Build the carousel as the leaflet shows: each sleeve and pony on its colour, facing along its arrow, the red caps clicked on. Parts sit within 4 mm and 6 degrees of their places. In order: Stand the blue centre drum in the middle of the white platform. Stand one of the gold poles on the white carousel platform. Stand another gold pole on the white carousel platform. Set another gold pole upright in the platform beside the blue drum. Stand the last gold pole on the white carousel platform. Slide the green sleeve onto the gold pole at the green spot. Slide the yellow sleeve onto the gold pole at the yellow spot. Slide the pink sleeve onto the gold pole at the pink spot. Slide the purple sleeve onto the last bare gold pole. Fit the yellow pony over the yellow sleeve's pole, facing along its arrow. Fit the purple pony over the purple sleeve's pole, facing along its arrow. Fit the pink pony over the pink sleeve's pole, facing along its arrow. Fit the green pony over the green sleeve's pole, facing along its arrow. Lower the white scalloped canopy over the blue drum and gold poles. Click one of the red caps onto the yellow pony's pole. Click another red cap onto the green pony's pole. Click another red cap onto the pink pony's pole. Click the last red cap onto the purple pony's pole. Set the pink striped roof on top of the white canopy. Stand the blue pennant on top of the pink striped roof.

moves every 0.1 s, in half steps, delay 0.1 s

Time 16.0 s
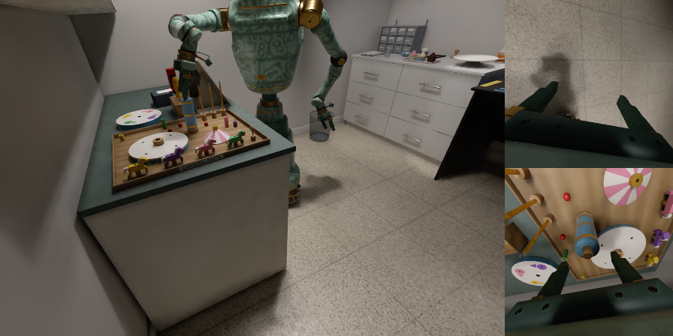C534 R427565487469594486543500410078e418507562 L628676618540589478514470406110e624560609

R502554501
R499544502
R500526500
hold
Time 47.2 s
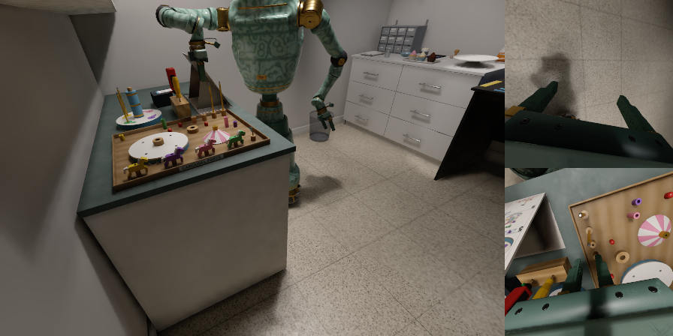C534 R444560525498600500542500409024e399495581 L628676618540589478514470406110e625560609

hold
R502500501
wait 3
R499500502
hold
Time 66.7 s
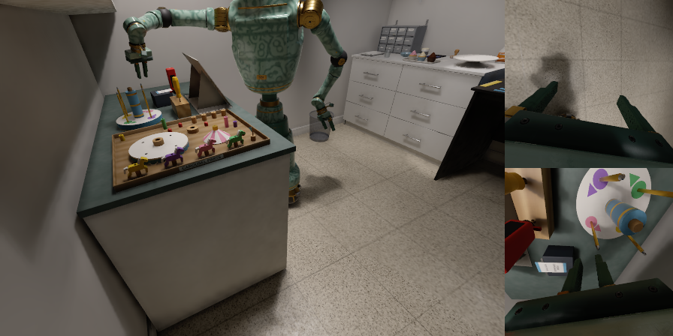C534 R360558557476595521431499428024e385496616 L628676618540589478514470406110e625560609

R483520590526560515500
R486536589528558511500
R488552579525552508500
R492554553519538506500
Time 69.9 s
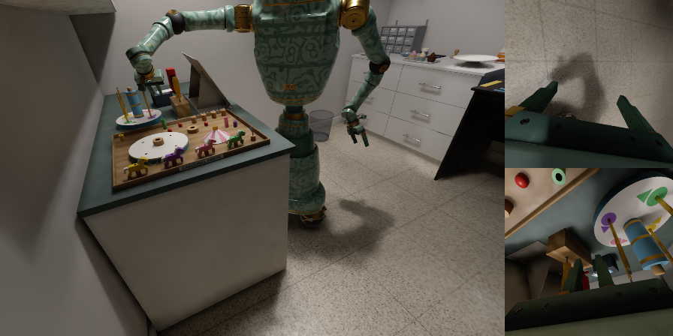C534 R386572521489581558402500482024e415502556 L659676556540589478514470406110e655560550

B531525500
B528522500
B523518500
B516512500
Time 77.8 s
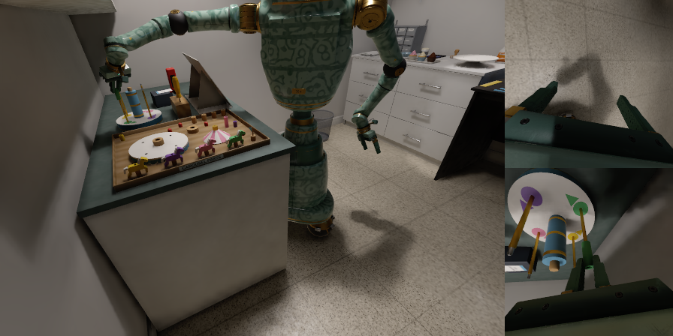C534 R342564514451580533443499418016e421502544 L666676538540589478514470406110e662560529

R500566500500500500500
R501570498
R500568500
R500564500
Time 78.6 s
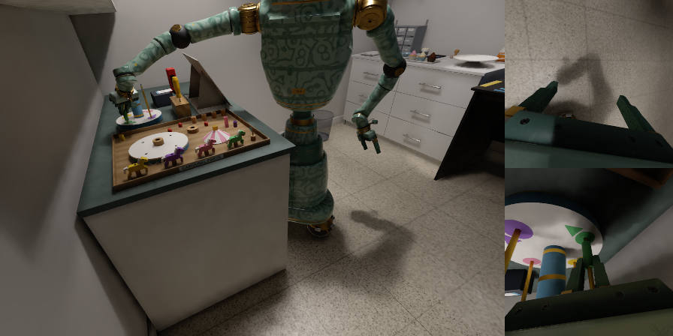C534 R342590514451580533443499418016e423515534 L666676538540589478514470406110e662560529

hold
hold
R500498500502500501500
hold
hold
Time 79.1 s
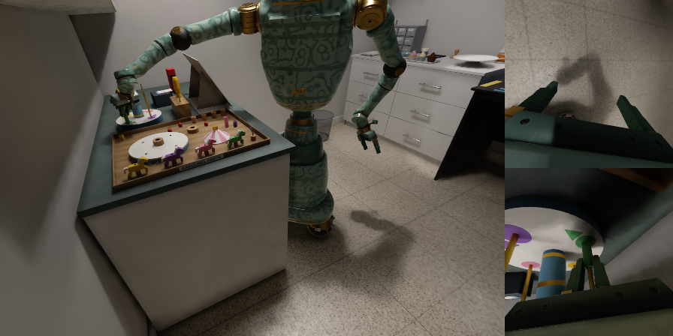C534 R342592514451580534443499418016e423517532 L666676538540589478514470406110e662560529

hold
R500500500500500500518
R500496500
R500478500
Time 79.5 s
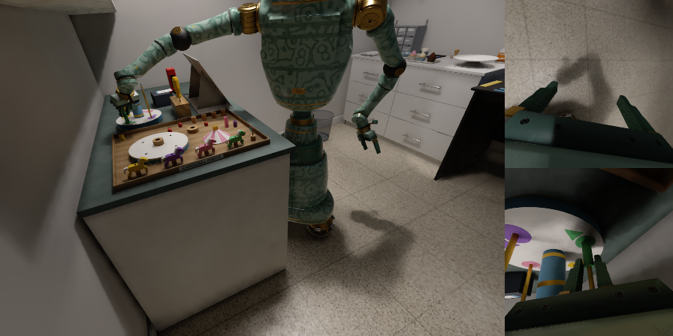C534 R342591514451580534443500418034e423517532 L666676538540589478514470406110e662560529

R500458500
R502444501
R502440501
R501440503
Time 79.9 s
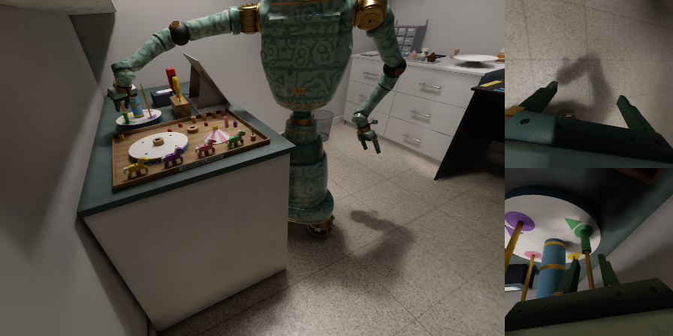C534 R342583514450580534443499418034e422512536 L666676538540589478514470406110e662560529

R500440500
R500438500
R500438500
R502438501500502500500
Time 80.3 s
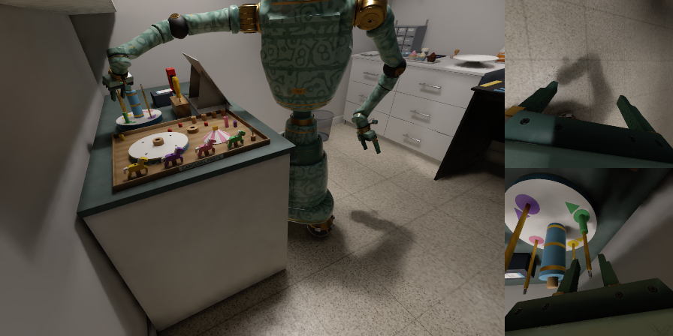C534 R342568514450580534443499418034e421505542 L666676538540589478514470406110e662560529

R505444498499504497500
R528472483491522490500
R554500468483542483500
R563520460478554479500
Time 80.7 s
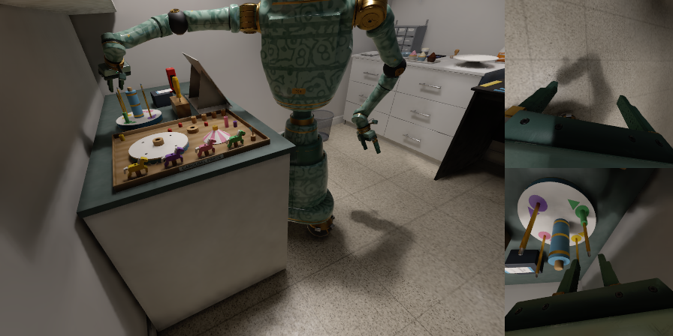C534 R347562511461585535432498427034e421502540 L666676538540589478514470406110e662560529

R560528463475560477500
R553530465470564479500
R544530466465562484500
R534530464464562488500
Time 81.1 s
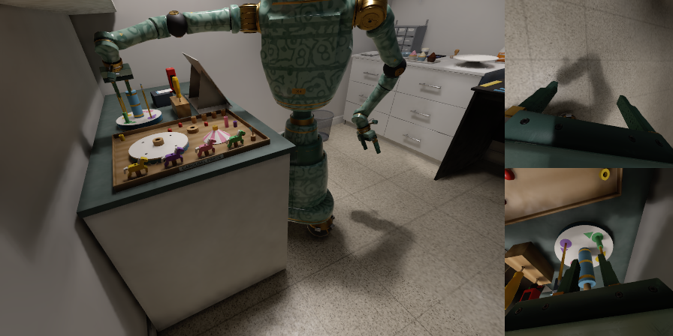C534 R357567504486595529409499459034e422504532 L666676538540589478514470406110e662560529

R523530464465562490500
R512532459463562496500
R501532460463562500500
R491532464464562505500
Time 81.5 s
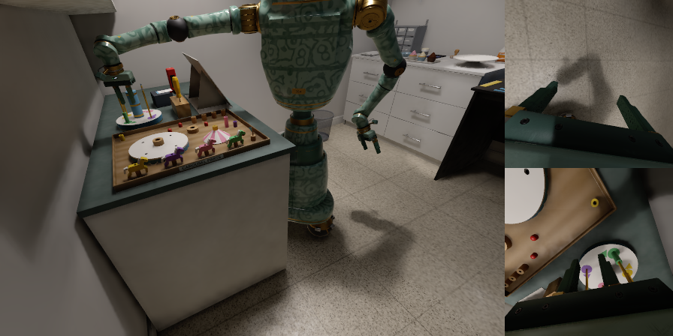C534 R361574496499600507400499502034e423508530 L666676538540589478514470406110e662560529

R486532464464562509500
R479532466464562514500
R477530465465562516500
R475532464468562522500
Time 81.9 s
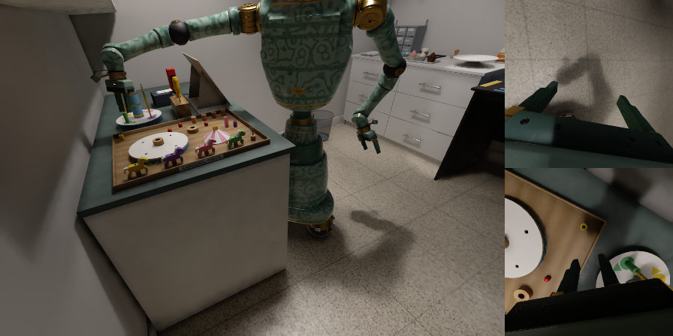C534 R358581489491598484411500546034e422512537 L666676538540589478514470406110e662560529

R474534462470562527500
R471536458474560528500
R472536457476556529500
R478532457481544525500
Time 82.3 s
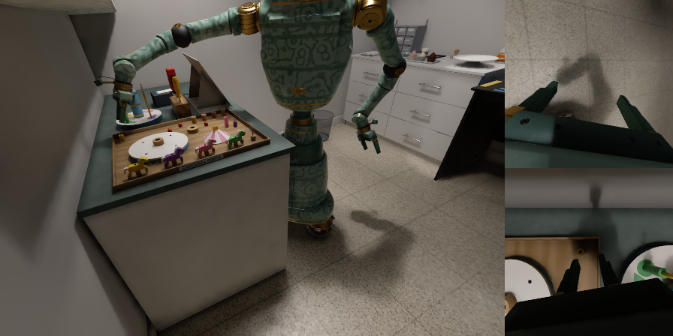C534 R352589480462589475444500583034e422516541 L666676538540589478514470406110e662560529

R485524462488532519500e506514464
R492512477495516513500
hold
R500500500
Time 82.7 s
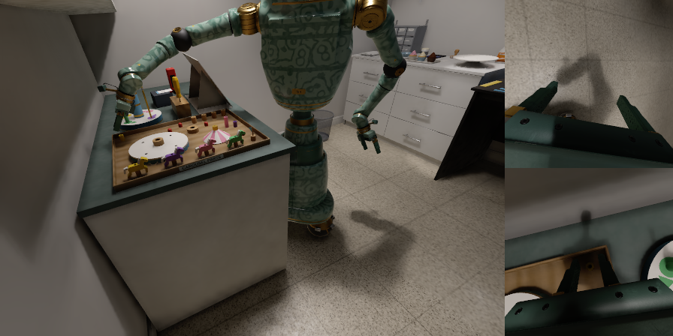C534 R350593474451584476457500590034e423518537 L666676538540589478514470406110e662561529

R500500500500500500500
hold
hold
R505512498502500501506
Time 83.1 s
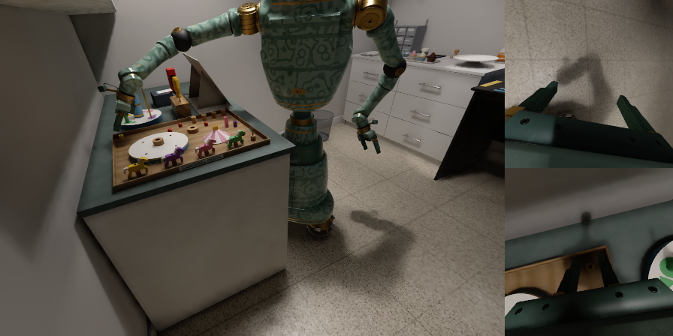C534 R350593474451584476457501591034e423518536 L666676538540589478514470406110e662560529

R508526497
R508538497
R503540499
R502538501
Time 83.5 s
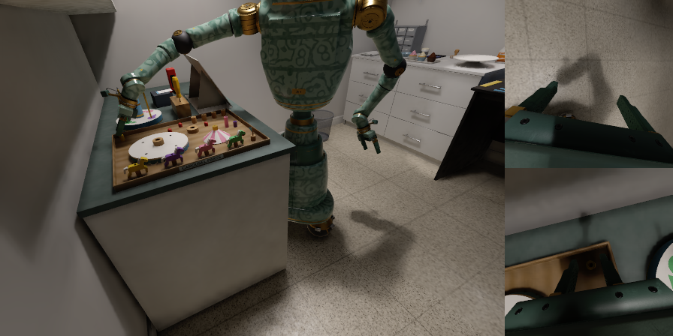C534 R352599474451584477458500591040e424521535 L666676538540589478514470406110e662560529

R500528500
R500516500
hold
hold
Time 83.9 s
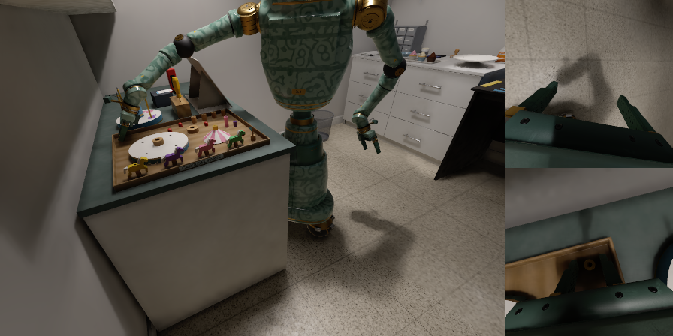C534 R352604474451584477458500591040e425525531 L666676538540589478514470406110e662560529

hold
R500500500500500500495
hold
R502500501500498500495
hold
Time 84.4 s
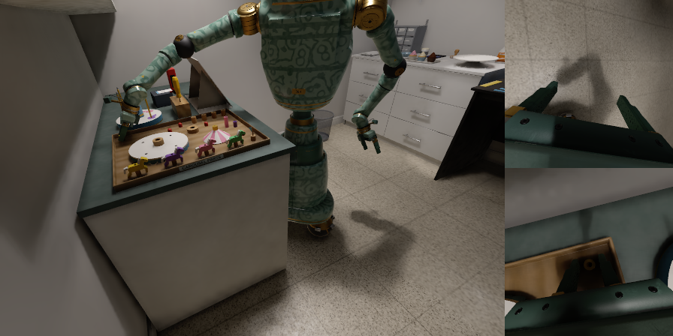C534 R352604474451584477457500590030e425525531 L666676538540589478514470406110e662560529

R499498502500500500495
R500498500
R501498498500500500495
hold
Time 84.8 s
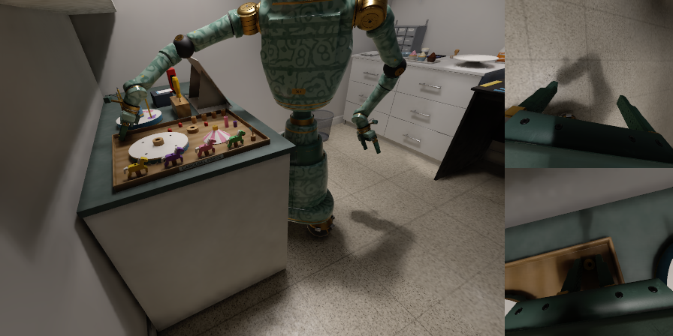C534 R352604474451584477457500590020e425525532 L666676538540589478514470406110e662560529

R500500500500500500495
hold
R500500500500500500495
hold
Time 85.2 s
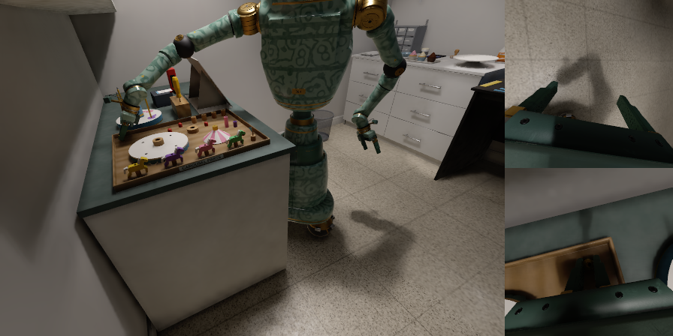C534 R352604474451584477457500590017e425525531 L666676538540589478514470406110e662560529

R503488499
R509468493500498500500
R523446481500488500500
R540426464500474500500
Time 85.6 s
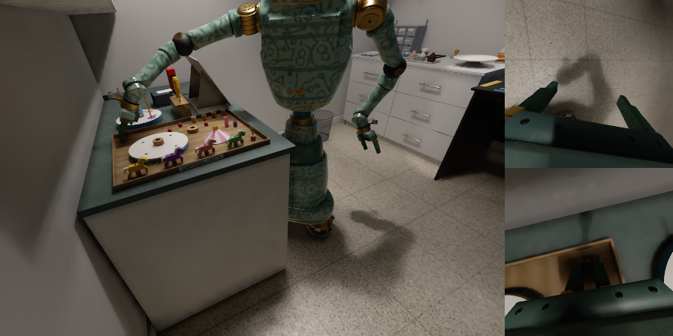C534 R353600473451584476456500590017e424523533 L666676538540589478514470406110e662561529

R553416452500460500500
R560410446499450497500
R563408443499442497500
R566408442499438497500
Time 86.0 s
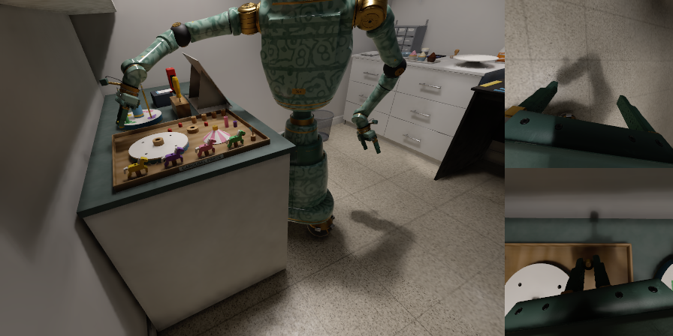C534 R364582463460584463432500573017e422514542 L666676538540589478514470406110e662560529

R565410444501442498500
R562410447500450500500
R554422455498460499500
R541440467499474497500
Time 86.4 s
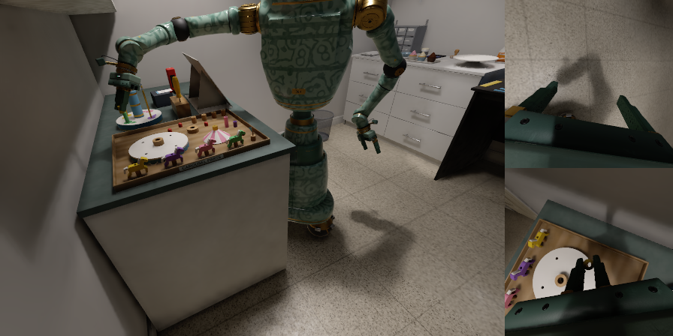C534 R376564452476583450409499542017e421509545 L666676538540589478514470406110e662561529

R525464480499486497500
R511484489
hold
hold
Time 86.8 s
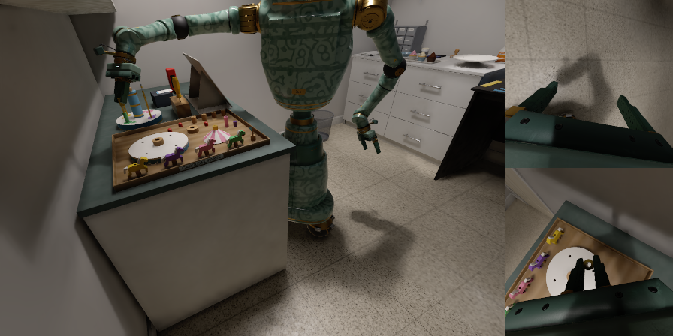C534 R381557449482584448406500534017e421507544 L666676538540589478514470406110e662561529

hold
B499499500
B497497500
B494494500
R501498503 B490490500
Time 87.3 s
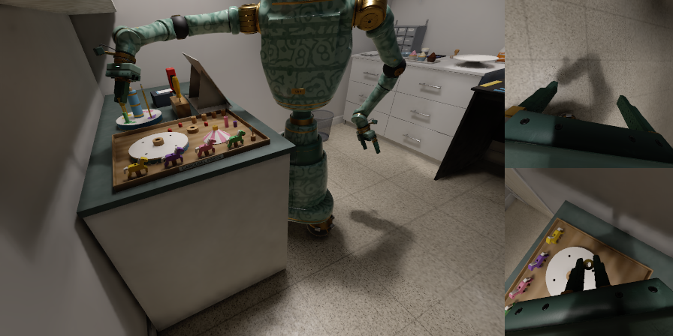C534 R380557450481584448406500534017e421507544 L665676539540589478514470406110e662560529

B486487500
R499498502 B483483500
B480480501
B477477501
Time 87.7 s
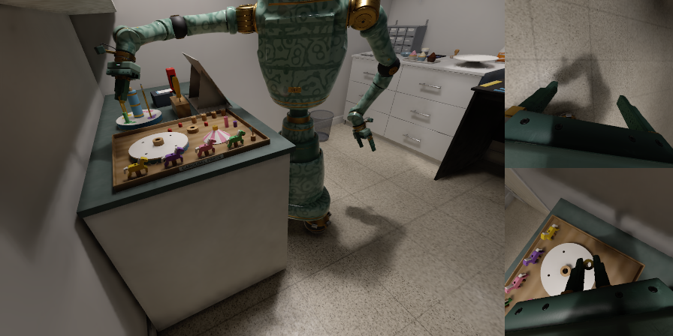C534 R376557459482584448406500534017e416507554 L661676548540589478514470406110e658560539

B474475500
B471472500
B469470501
B468468501
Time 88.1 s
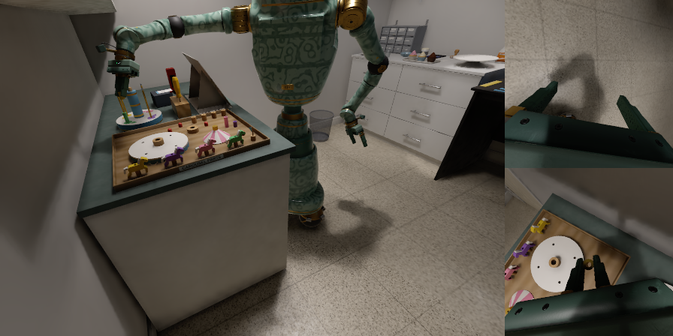C534 R371557471482584448406500534017e412507564 L655676561540589478514470406110e653560549

B467467500
B465466500
B464466501
B464465501
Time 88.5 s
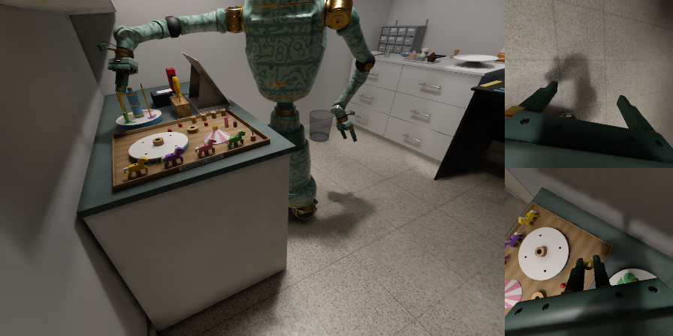C534 R363557489482584448406500533017e403507581 L647676579540589478514470406110e645560567

B465465500
B465465500
B466467501
B466468501
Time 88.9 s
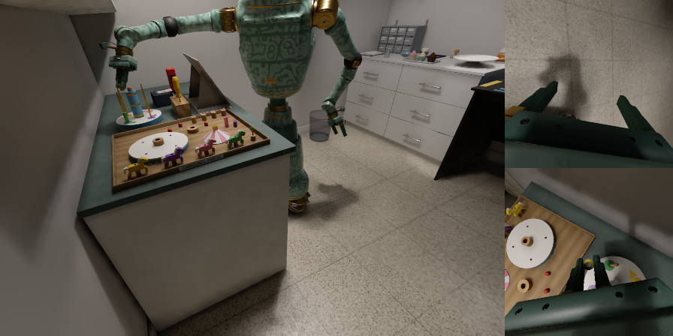C534 R353557509482584448406500533017e393507604 L637676600540589478514470406110e634561591

B468469500
B470471500
B473473501
B475475501
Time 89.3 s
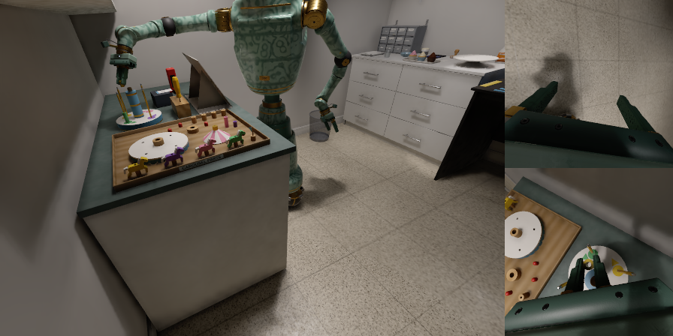C534 R347557524482583448406500533017e387507617 L631676614540589478514470406110e628560603

B478478500
B481482500
B485485500
B488488500
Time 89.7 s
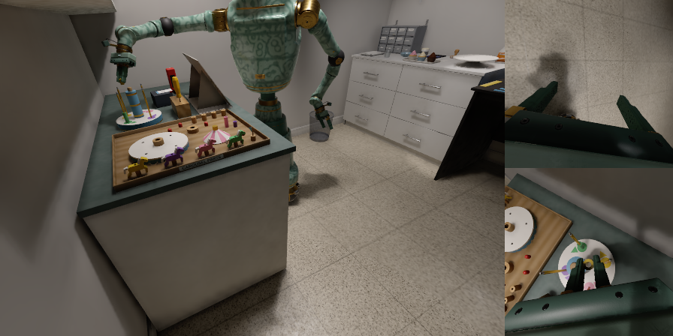C534 R342557534482583448406500533017e382507628 L626676625541589478514470406110e623560615

B491491500
B495495500
hold
hold
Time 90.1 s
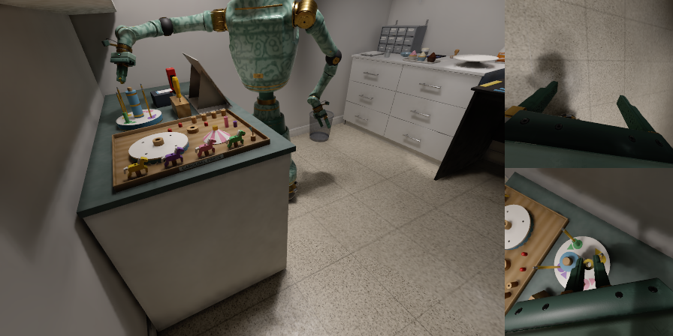C534 R340557539482583448406500533017e379507633 L624676629540589478514470406110e620561620

hold
hold
R481500499
R465502495
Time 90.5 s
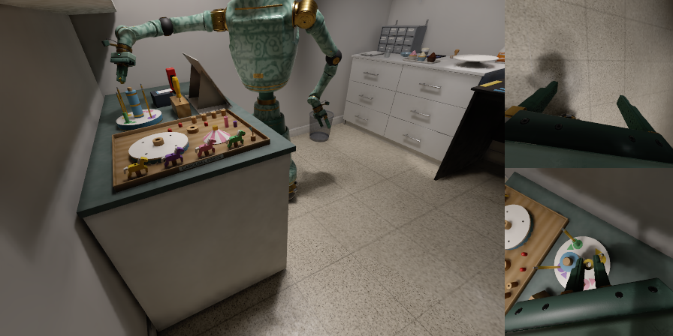C534 R339557538482584448406500533017e379507633 L624676629540589478514470406110e620560620

R460510492501502498500
R467514495
R479514498
R494512500
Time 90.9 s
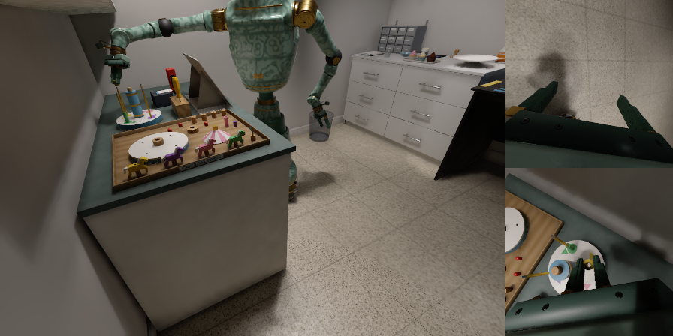C534 R332560537483584449406501534017e380508627 L624676629540589478514470406110e620560620

R500510500
R500508500
R500506500
hold
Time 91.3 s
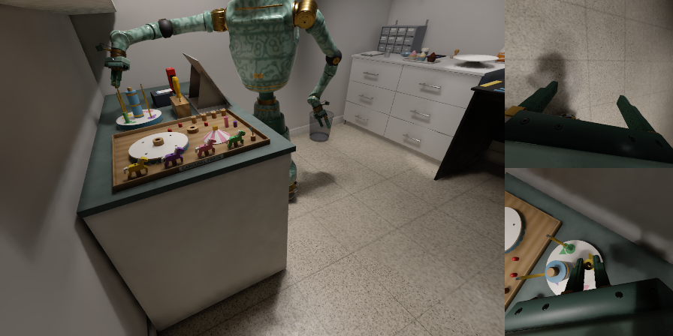C534 R332562537482584448406501534017e380509627 L624676629540589478514470406110e620560620

hold
hold
R500506500
R499514502
R500524500
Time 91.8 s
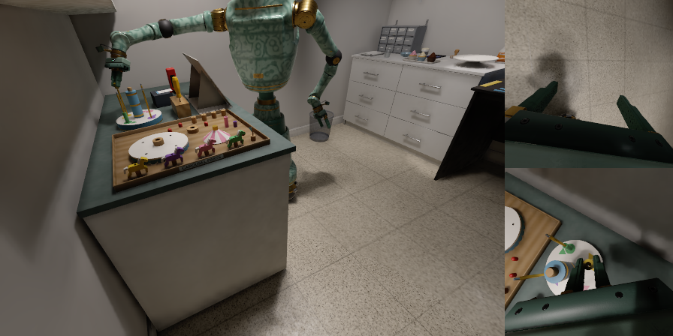C534 R332563537482584448406501534017e380509627 L624676629540589478514470406110e620560620

R500530500
R502540501
R501550503
R499558502
